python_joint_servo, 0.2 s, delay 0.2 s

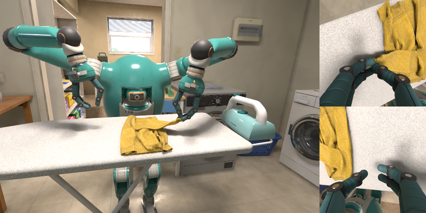R joints 148 89 -102 119 -57 76 -31, 428 -196 986, 1 23 -97, -6 -97 -23, 20, tips 0 -19 145, 12 18 146, -12 18 146. L joints 137 66 -98 93 -57 77 -63, 529 130 954, -6 -20 -98, -40 -89 21, 0, tips 0 7 146, 12 -4 147, -12 -3 146. Torso joints 369. Camera 1114 -94 1165, -94 22 -28, 22 98 2
right.servo_j([2.580, 1.553, -1.779, 2.084, -1.000, 1.334, -0.539])
right.gripper.move(0.020)
right.move_thumb(0.000, -0.019, 0.145)
right.move_index(0.012, 0.018, 0.146)
right.move_middle(-0.012, 0.018, 0.146)
left.servo_j([2.387, 1.151, -1.705, 1.629, -1.001, 1.353, -1.101])
left.gripper.move(0.000)
left.move_thumb(0.000, 0.007, 0.146)
left.move_index(0.012, -0.004, 0.147)
left.move_middle(-0.012, -0.003, 0.146)
torso.move(0.369)

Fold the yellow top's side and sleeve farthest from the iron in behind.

right.servo_j([2.584, 1.555, -1.778, 2.083, -0.999, 1.337, -0.539])
right.move_thumb(0.000, -0.020, 0.145)
right.move_middle(-0.012, 0.019, 0.147)
left.servo_j([2.419, 1.067, -1.745, 1.518, -0.964, 1.375, -1.004])
left.move_thumb(0.000, -0.021, 0.128)
left.move_index(0.012, 0.018, 0.135)
left.move_middle(-0.012, 0.017, 0.135)
torso.move(0.367)
